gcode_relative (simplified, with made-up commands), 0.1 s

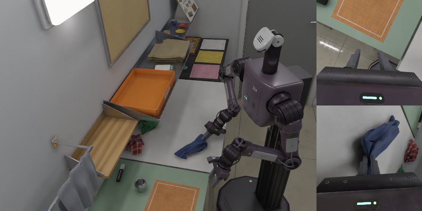R 323 -177 42, 68 2 -73, 73 2 68, 6. L 420 223 140, 41 -6 -91, -14 -99 0, 46. Base. Camera 787 1089 1324, -12 -80 -59, -97 21 -8

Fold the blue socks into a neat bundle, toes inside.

T1 G91 G1 X-4.4 Y-0.9 Z-4.1 A-0.2 B0.2 C0.0 S4.4
